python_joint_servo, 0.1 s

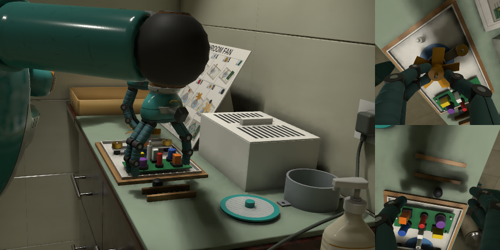R joints 89 68 -68 127 88 -87 -115, 386 -173 65, 0 0 -100, -97 -25 0, 109, tips 0 -63 146, 12 63 147, -12 63 147. L joints 98 43 -67 112 -92 95 55, 406 32 93, 0 0 -100, 83 -56 0, 21, tips 0 19 146, 12 -19 147, -12 -19 147. Torso joints 436. Base. Camera 128 -963 362, 36 90 -25, 93 -35 6
right.servo_j([1.552, 1.192, -1.183, 2.224, 1.528, -1.515, -2.013])
right.gripper.move(0.109)
right.move_thumb(0.000, -0.063, 0.146)
right.move_index(0.012, 0.063, 0.147)
right.move_middle(-0.012, 0.063, 0.147)
left.servo_j([1.706, 0.742, -1.161, 1.949, -1.603, 1.651, 0.964])
left.gripper.move(0.021)
left.move_thumb(0.000, 0.019, 0.146)
left.move_index(0.012, -0.019, 0.147)
left.move_middle(-0.012, -0.019, 0.147)
torso.move(0.436)
base.move(0.000, 0.000, 0.000)

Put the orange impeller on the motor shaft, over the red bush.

right.servo_j([1.543, 1.168, -1.195, 2.219, 1.502, -1.511, -1.997])
right.gripper.move(0.095)
right.move_thumb(0.000, -0.058, 0.145)
right.move_index(0.012, 0.053, 0.146)
right.move_middle(-0.012, 0.053, 0.146)
left.gripper.move(0.026)
left.move_thumb(0.000, 0.022, 0.146)
left.move_index(0.012, -0.023, 0.147)
left.move_middle(-0.012, -0.023, 0.147)
